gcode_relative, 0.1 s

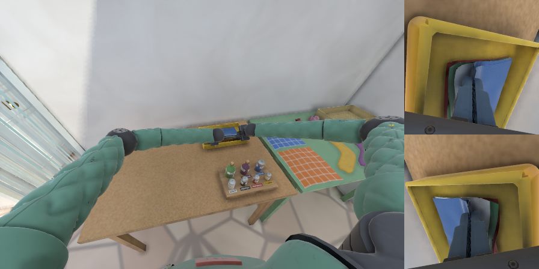R 846 -463 39, 64 0 -77, -77 0 -64, 2. L 846 -239 38, 64 0 -77, 77 -1 64, 2. Base. Head -12 42. Camera 147 -25 755, 72 -15 -68, -21 -98 0

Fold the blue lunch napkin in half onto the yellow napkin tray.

T1 G91 G1 X-1.6 Y0.1 Z-2.0 A-0.1 B-0.2 C0.0 S1.7
T2 G91 G1 X-1.4 Y-0.1 Z-1.9 A0.0 B-0.2 C0.0 S0.0
